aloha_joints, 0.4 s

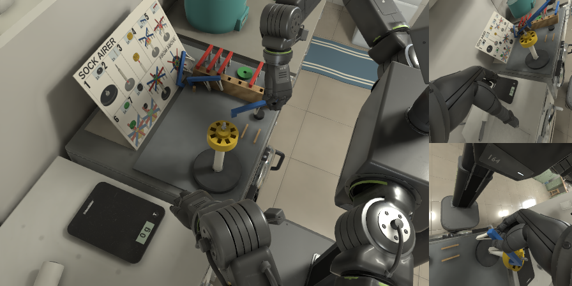R joints 112 45 -97 127 125 -70 -59, 332 -82 282, 22 -10 -97, -68 70 -22, 7, tips 13 29 104, 19 49 105, 4 49 105, -8 35 47, -18 35 43. L joints 102 96 -70 134 108 -81 7, 337 306 343, -7 5 -100, -82 57 8, 81, tips 13 10 103, 18 -89 104, 3 -90 105, -11 -90 102, -24 -88 86. Torso joints 785. Base. Camera 264 512 939, 18 -52 -83, -91 -42 7
[1.779, 1.681, -1.222, 2.344, 1.886, -1.418, 0.118, 1.00, 0.013, 0.010, 0.103, 0.018, -0.089, 0.104, 0.003, -0.090, 0.105, -0.011, -0.090, 0.102, -0.024, -0.088, 0.086, 1.951, 0.790, -1.695, 2.218, 2.181, -1.227, -1.032, 0.09, 0.013, 0.029, 0.104, 0.019, 0.049, 0.105, 0.004, 0.049, 0.105, -0.008, 0.035, 0.047, -0.018, 0.035, 0.043, 0.785, 0.000, 0.000, 0.000]

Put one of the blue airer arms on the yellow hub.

[1.779, 1.683, -1.222, 2.345, 1.887, -1.417, 0.117, 1.00, 0.013, 0.010, 0.103, 0.018, -0.089, 0.104, 0.003, -0.090, 0.105, -0.011, -0.090, 0.102, -0.024, -0.088, 0.086, 1.926, 0.734, -1.690, 2.254, 2.135, -1.175, -1.011, 0.00, 0.015, 0.043, 0.100, 0.019, 0.042, 0.103, 0.004, 0.042, 0.102, -0.008, 0.035, 0.048, -0.018, 0.034, 0.043, 0.785, 0.000, 0.000, 0.000]
